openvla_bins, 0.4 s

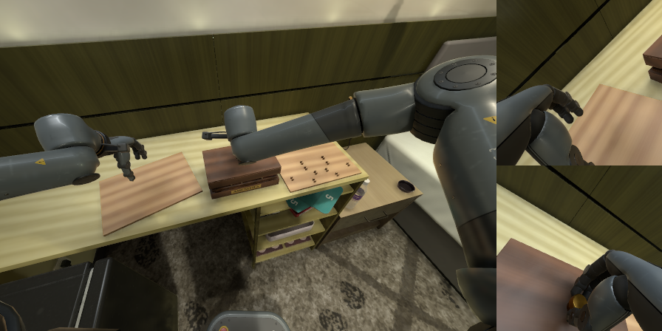R -32 -42 646, 0 69 72, 3 -72 69, 17, tips 16 30 123, 25 62 124, 6 63 124, -13 42 57. L -351 0 570, 0 69 72, 10 72 -69, 73, tips 17 -2 123, 28 -91 125, 6 -92 124, -13 -40 67. Base. Camera 560, 0 -69 -73

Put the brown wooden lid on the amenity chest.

128 131 131 128 128 128 6 128 128 128 128 128 128 128 128 128 128 128 128 128 128 128 128 128 128 195 128 128 128 128 128 128 128 128 128 128 128 128 128 128 128
